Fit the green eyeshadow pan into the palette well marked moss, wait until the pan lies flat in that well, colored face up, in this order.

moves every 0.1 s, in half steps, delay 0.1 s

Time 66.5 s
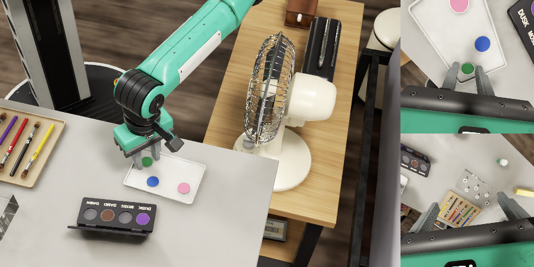C553 R404689377500600500414500449110e324671408 L474750418500600500418500443032e527687495

L501498503500500500491
hold
hold
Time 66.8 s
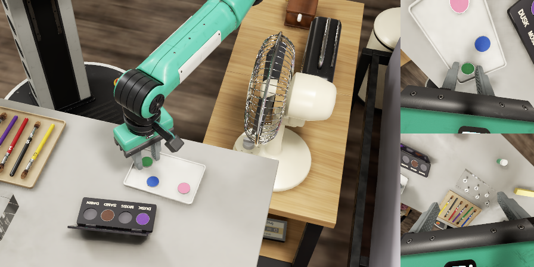C553 R404689377500600500414500449110e324671408 L474750418500600500418500443025e527687495

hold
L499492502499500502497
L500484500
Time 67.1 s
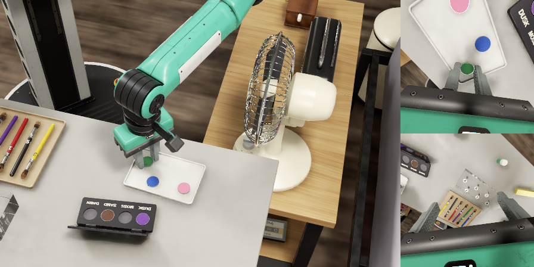C553 R404689377500600500414500449110e324671408 L475750418500600500418500443026e527687495

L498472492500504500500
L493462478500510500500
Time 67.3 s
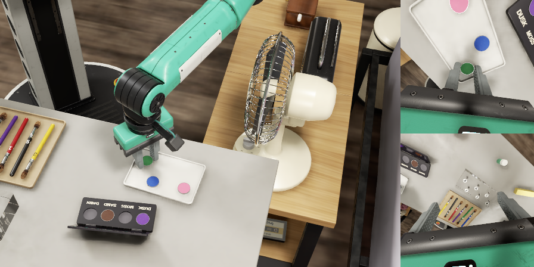C553 R404689377500600500414500449110e324671409 L474748418500600500417500444026e526686495

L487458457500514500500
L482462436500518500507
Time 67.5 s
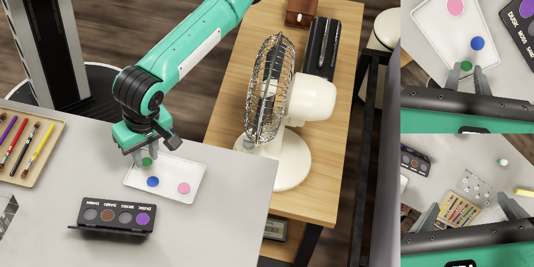C553 R404689377500600500414500449110e324671409 L473744414500600500415500447023e524683491

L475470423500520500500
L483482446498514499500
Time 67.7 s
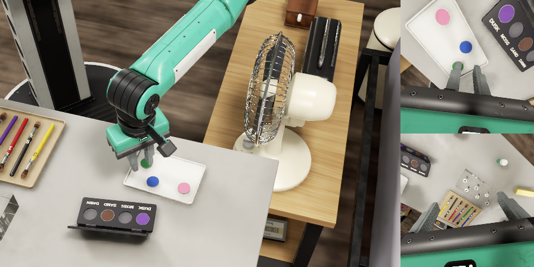C553 R404689377500600500414500449110e324671409 L472741409500600500412500452023e520682489

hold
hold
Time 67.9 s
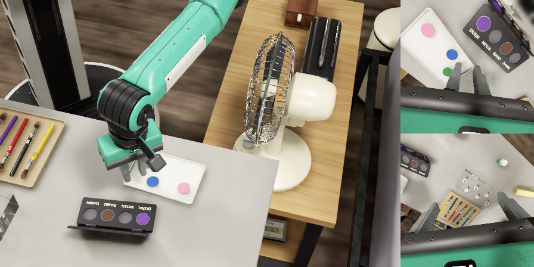C553 R404690377500600500414500449110e324671408 L469739401500600501410500457023e514680484

L503498506500500500509
L502500513500498500500
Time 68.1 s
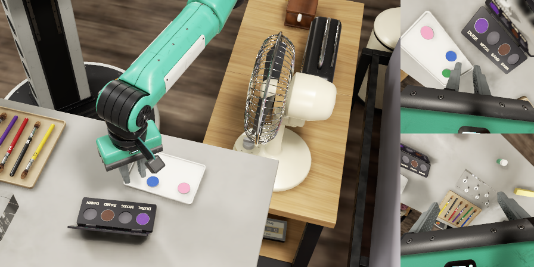C553 R405689377500600500414500449110e325671408 L470739402500600500410500457031e515680484

L505504525500496500500
L512508541500494500500
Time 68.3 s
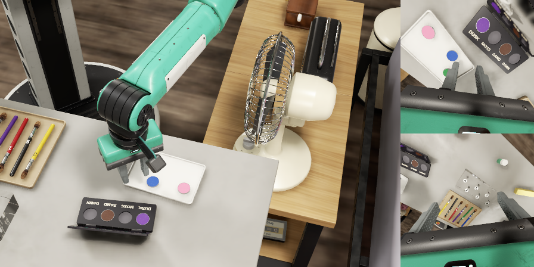C553 R405689377500600500414500449110e324671409 L470739403500600500410500457032e515680484

L516514551500492500500
L517522554499492502500
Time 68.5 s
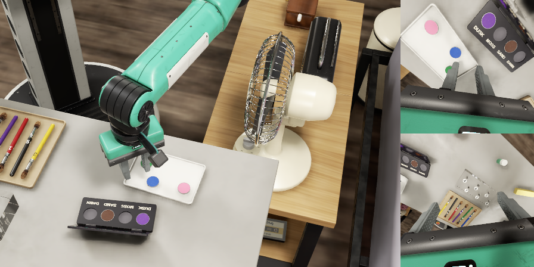C553 R404690377500600500414500449110e324671409 L471740407500600500411500454032e521682489

R501498503 L515528549499492502500
L511528535500494500500
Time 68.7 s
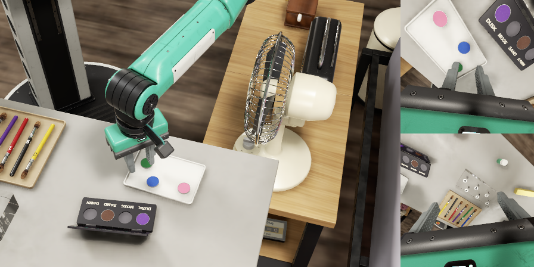C553 R404689377500600500414500449110e324671408 L473743413500600500412500452032e525684493

L506526523
L504522514500498500500
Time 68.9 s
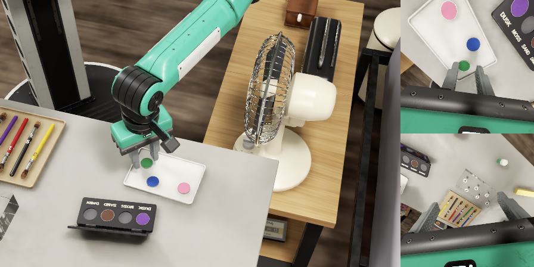C553 R404689377500600500414500449110e324671409 L474746416500600500413500450032e526685494

L502516508
L500508504
